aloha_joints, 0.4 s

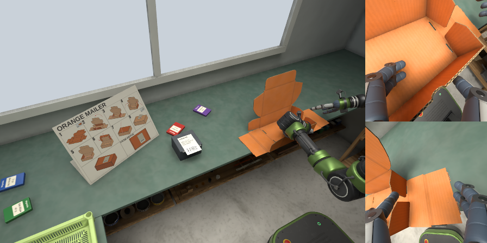R joints 24 -5 99 72 -82 60, 544 -233 872, 64 28 -72, -5 -91 -40, 111, tips 0 -65 146, 12 64 147, -12 63 147. L joints -11 1 91 60 -90 52, 490 -14 832, 34 -48 -81, -64 -75 18, 82, tips 0 51 145, 12 -49 147, -12 -48 145. Torso joints 656. Base. Camera 7 896 1685, 66 -31 -68, -43 -90 0
[-0.192, 0.017, 1.592, 1.044, -1.578, 0.903, 0.65, 0.000, 0.051, 0.145, 0.012, -0.049, 0.147, -0.012, -0.048, 0.145, 0.411, -0.092, 1.721, 1.261, -1.428, 1.041, 0.88, 0.000, -0.065, 0.146, 0.012, 0.064, 0.147, -0.012, 0.063, 0.147, 0.656, 0.000, 0.000, 0.000]

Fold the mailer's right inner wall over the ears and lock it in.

[-0.187, 0.025, 1.548, 1.073, -1.566, 0.900, 0.64, 0.000, 0.049, 0.145, 0.012, -0.049, 0.147, -0.012, -0.049, 0.147, 0.758, -0.216, 1.678, 1.322, -1.640, 0.915, 0.89, 0.000, -0.066, 0.146, 0.012, 0.065, 0.147, -0.012, 0.064, 0.147, 0.655, 0.000, 0.000, 0.000]
